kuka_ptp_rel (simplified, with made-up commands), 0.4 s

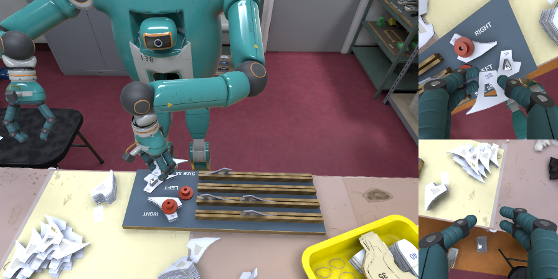R joints 23 66 -10 133 51 -88 123, 434 -321 187, 54 0 -84, 22 -96 14, 33, tips 0 -26 145, 12 25 146, -12 25 147. L joints 72 23 -50 82 58 -103 119, 497 30 127, 7 4 -100, -55 -83 -7, 26, tips 0 22 145, 12 -21 147, -12 -21 147. Torso joints 481. Base. Camera 913 195 716, -67 -4 -74, -4 100 -1

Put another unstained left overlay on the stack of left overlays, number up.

R: GRIP(33.6)
L: PTP_REL {A1 2.59, A2 -9.31, A3 -0.60, A4 -18.20, A5 2.42, A6 2.15, A7 -5.93}
L: GRIP(23.3)
